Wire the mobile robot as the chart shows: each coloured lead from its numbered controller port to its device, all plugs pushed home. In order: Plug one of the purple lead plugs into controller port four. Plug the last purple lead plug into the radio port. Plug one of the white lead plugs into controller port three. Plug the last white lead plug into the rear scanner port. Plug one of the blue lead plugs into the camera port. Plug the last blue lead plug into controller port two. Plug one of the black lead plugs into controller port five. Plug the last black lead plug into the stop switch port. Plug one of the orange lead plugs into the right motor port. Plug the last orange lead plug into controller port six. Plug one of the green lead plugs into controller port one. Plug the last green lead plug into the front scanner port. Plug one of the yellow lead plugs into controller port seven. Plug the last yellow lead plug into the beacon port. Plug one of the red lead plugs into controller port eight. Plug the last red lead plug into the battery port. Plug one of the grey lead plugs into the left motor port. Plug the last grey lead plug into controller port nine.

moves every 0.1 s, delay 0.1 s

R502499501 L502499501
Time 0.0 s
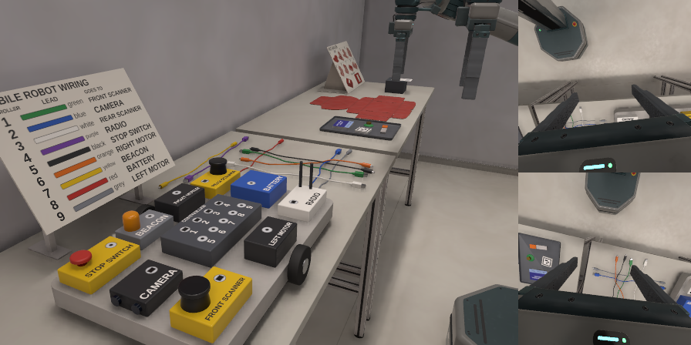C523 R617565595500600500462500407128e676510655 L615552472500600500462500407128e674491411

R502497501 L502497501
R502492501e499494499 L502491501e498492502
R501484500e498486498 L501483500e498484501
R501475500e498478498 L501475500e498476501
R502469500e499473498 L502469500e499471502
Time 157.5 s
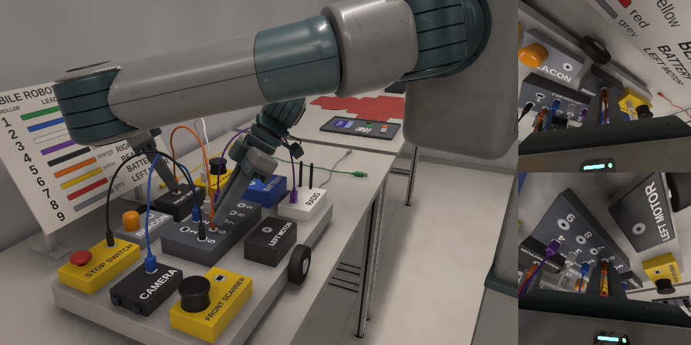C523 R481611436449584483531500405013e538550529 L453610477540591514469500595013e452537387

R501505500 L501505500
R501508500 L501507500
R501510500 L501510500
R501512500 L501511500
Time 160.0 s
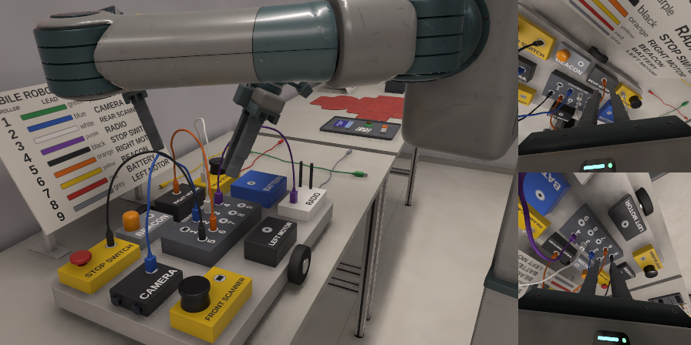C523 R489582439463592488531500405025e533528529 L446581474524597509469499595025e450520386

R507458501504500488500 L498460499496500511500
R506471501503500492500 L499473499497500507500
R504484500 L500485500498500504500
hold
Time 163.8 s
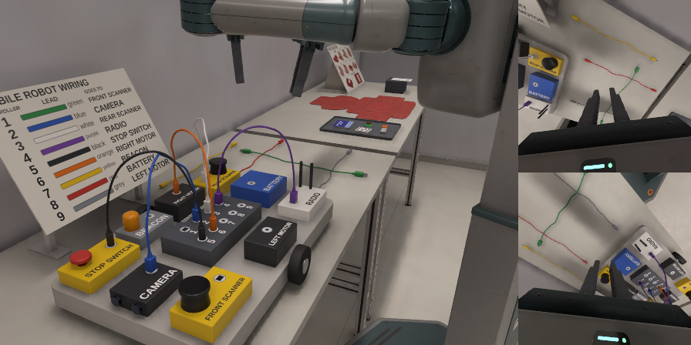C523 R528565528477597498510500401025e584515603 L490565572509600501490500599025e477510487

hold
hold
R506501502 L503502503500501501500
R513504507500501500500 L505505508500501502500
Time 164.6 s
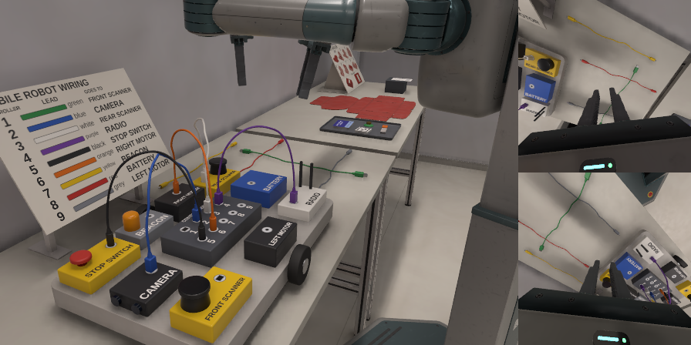C523 R536569533478598498508500400025e589518610 L492570577505600500492500600025e479511494

R555526529500505496500 L514531537500506510500
R557526530500505496500 L514532537500506510500
R557527530500505496500 L514531537501506511500
R556527529500505495500 L514532537501506511500e517511540
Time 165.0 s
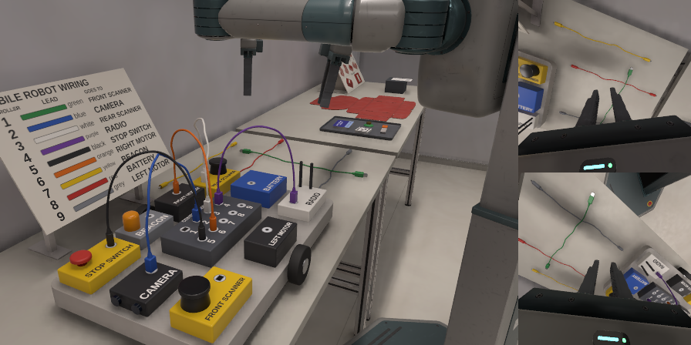C523 R551577541481598499503500400028e596523618 L495579588496600499498501600028e482515504

R553529527500506494500 L513534534501506513500
R549531524500506493500 L512537532502507516500
R541534521500508491500 L510541526503508522500
R534537517500509490500 L508545522503510527500
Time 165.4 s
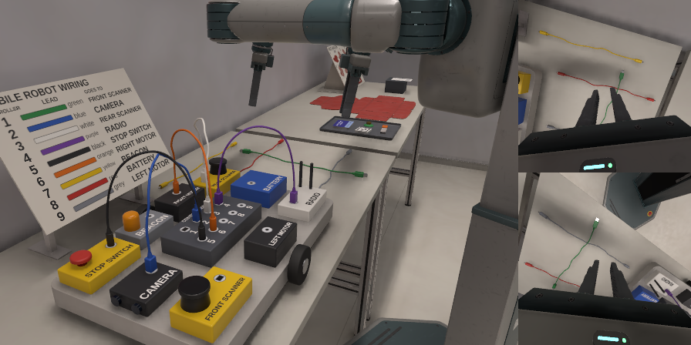C523 R571588552488599500495500400028e611533630 L499593601478598501506500600028e489520520

R528540514499510488500 L507548517504511530500
R525542512499510488500 L506550515505511532500
R523543512498511488500 L506551514507512533500
R522542511498511488500 L506551514508512534500
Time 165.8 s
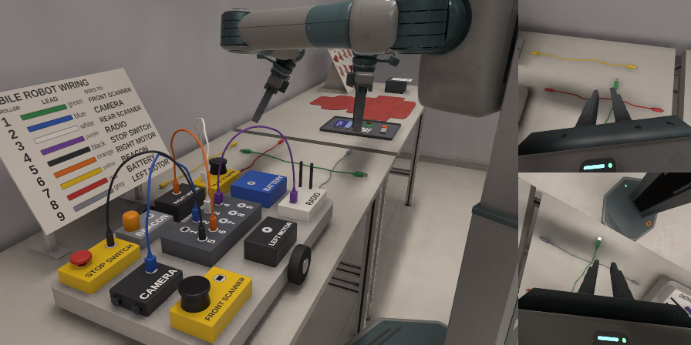C523 R579600556499600500485500401028e616540632 L501607606451587508517501599028e495526529

R520539510498510489500 L506547513509512531500e534542530
R518535509498508490500 L506541512509510528500e534540526
R514526506498506493500 L505530509507508521500
R510518504499505495500 L503520505505505514500
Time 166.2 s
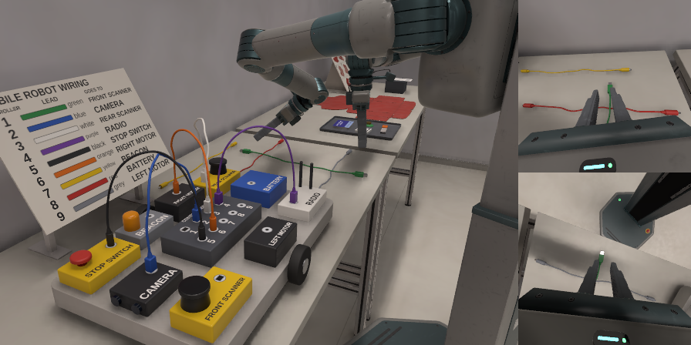C523 R586615561513599496473500404028e624551633 L503625612424560524530500595028e508542541

L501510502503503507500
R502504500500501499500
hold
hold
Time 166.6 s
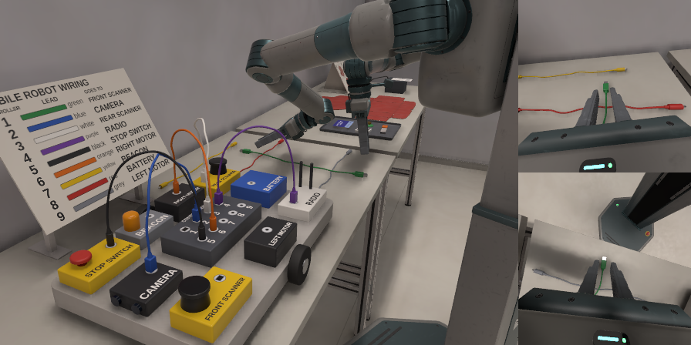C523 R588619562517599495470500405028e625552634 L503629613420552529534500594028e510546542

hold
L501499499
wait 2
L494501502500501501500
L487504506500503501500
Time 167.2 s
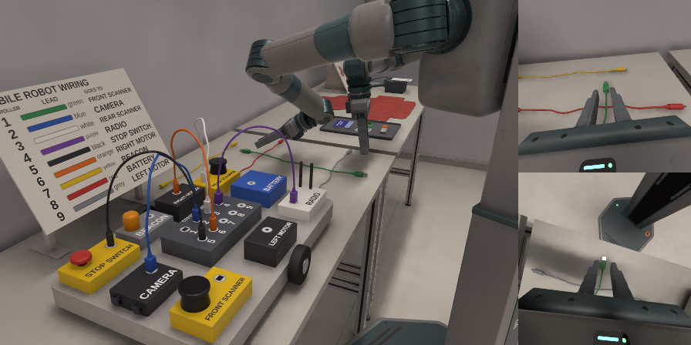C523 R588619562516599495470500405028e625553634 L503629613420552529534500594028e510546542

L477509510500505501500e498500495
L473512512500506500500e497500494
R501499499 L475514510
L483516507501503500500
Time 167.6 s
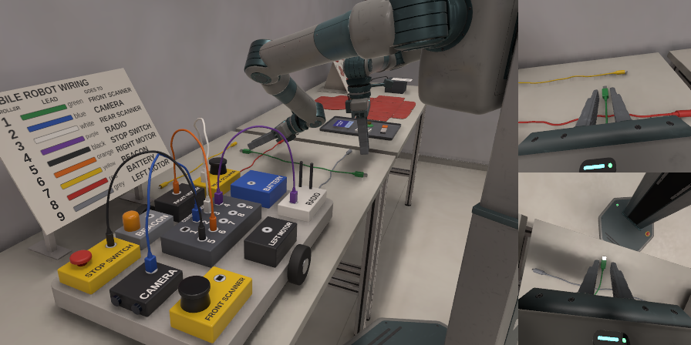C523 R588619562516599495470500405028e626552633 L496632616421551533538500592028e509545540

L491513504
L496508502
L499504500
hold
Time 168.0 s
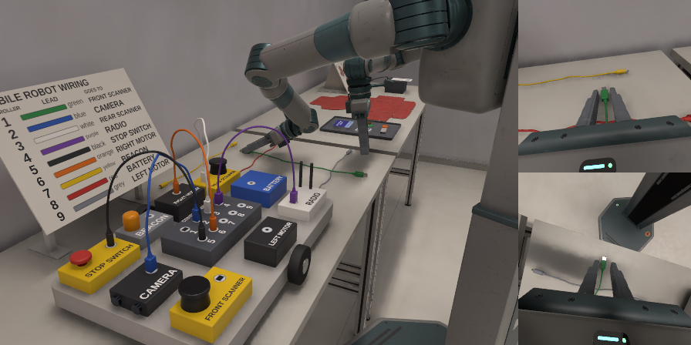C523 R588619562517599495470500405028e626552633 L492637618421551535540500592028e509548539

hold
L501499499500500500472
hold
hold
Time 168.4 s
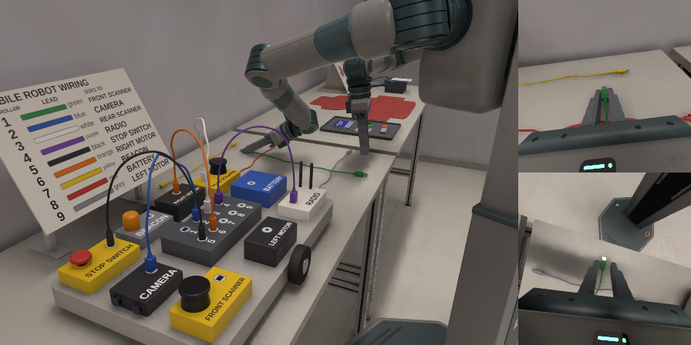C523 R588619561516599495470500405028e626552633 L492637618421551535540500592016e510548539

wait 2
R499500500500500499500 L501497499499500498500
R498501500499500498500 L501495499498500496500
R496502501498500495500 L502491499496500492500
R494504501498500493500 L502489498495500488500
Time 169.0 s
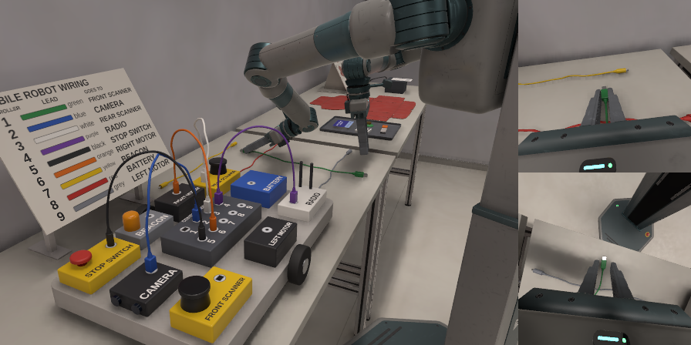C523 R588619562518598494470500405028e626552633 L492637618423554534540500592016e509547539

R492505502497500491500 L503486498493500484500
R491506502496500489500 L504486497492500481500
R490507503496500487500 L505488497491500479500
R490507503495500485500 L506490497490500478500
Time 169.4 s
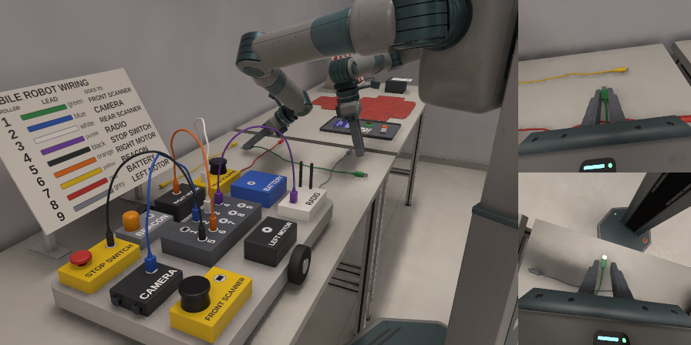C523 R584621563531595490470500405028e622553630 L493632617436572528540500592016e502538535

R490507503495500485500 L507492498490500478500
R490507503495500485500 L507493497491500479500
R490507503495500485500e477499484 L507493497491500479500
R491507503496500485500e474494483 L507493497491500479500
